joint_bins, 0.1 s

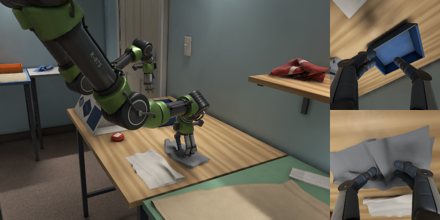R joints -19 29 58 39 -74 104, 607 36 17, 0 0 -100, -2 -100 0, 37, tips 0 -27 144, 12 28 146, -12 28 146. L joints 18 26 90 -18 -74 -148, 658 436 187, 14 0 -99, 65 75 9, 40, tips 0 29 146, 12 -28 147, -12 -28 147. Torso joints 648. Base. Camera 22 -824 537, 47 82 -32, 87 -49 3

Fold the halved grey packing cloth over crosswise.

128 128 128 128 128 128 7 128 129 128 128 127 128 128 126 128 128 128 128 128 128 128 80 128 128 128 128 128 128 128 128 128 128 128 128 128
